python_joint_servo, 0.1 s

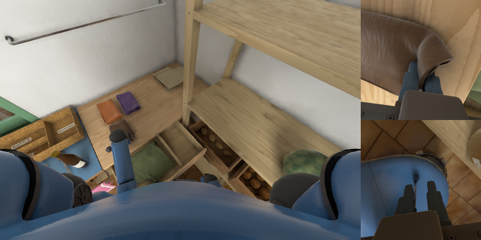R joints -11 -19 63 -2 -38 13, 209 -194 512, 10 0 -100, 0 -100 0, 21. L joints 19 -10 115 -7 -84 -72, 422 360 822, 30 23 -93, -74 -56 -37, 12. Torso joints 681. Base. Head 0 58. Camera 99 0 1592, 53 0 -85, 0 -100 0
right.servo_j([-0.196, -0.333, 1.093, -0.028, -0.662, 0.218])
right.gripper.move(0.021)
left.servo_j([0.327, -0.171, 2.008, -0.122, -1.473, -1.255])
left.gripper.move(0.012)
torso.move(0.681)
base.move(0.000, 0.000, 0.000)
head.move(-0.001, 1.012)

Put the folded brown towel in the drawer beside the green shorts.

left.servo_j([0.330, -0.171, 2.007, -0.118, -1.471, -1.266])
left.gripper.move(0.007)
